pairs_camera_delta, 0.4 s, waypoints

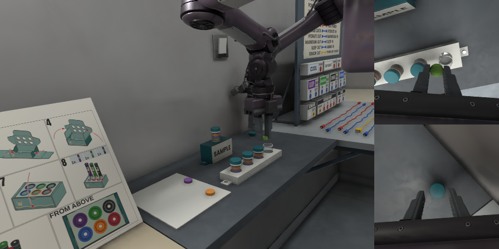R 274 9 1086, -2 98 22, -7 -22 97, 42. L 241 34 818, 9 97 23, 90 -17 40, 23. Base. Camera 324, -9 -97 -23

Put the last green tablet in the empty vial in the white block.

R: position x=+0 y=+0 z=+3 rotation rx=+0.8 ry=-0.1 rz=+0.4 | L: position x=+19 y=+10 z=+16 rotation rx=+0.3 ry=+0.0 rz=+0.0 grip=-3 | base forward=+0 left=+0 turn_left=+0.0
